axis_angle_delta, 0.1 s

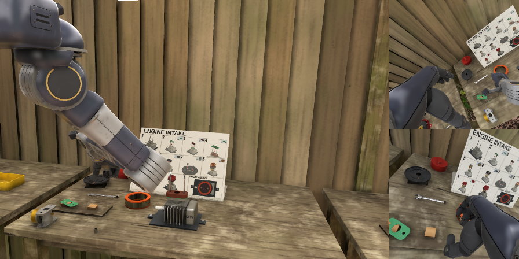R 539 -70 125, 7 25 -96, 96 -29 0, 28, tips 16 17 107, 16 76 107, 6 43 75, -10 40 67, -21 39 60. L 427 30 523, 0 0 -100, -100 0 0, 96, tips 15 12 123, 21 -106 124, 4 -106 125, -13 -107 122, -28 -104 102. Base. Camera -464 -588 533, 97 17 -18, 18 -98 3

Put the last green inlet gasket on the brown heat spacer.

right position: -0.3 5.1 -1.7; rotation: 0.57 -0.27 -0.77 4.5; gripper: 2.9; thumb: 0.0 -0.1 0.0; index: 0.0 0.1 0.0; middle: 0.0 0.0 0.0; ring: 0.0 0.0 -0.1; little: 0.0 -0.1 0.0
left position: 0.0 0.0 0.0
base: 0.0 0.0 0.0
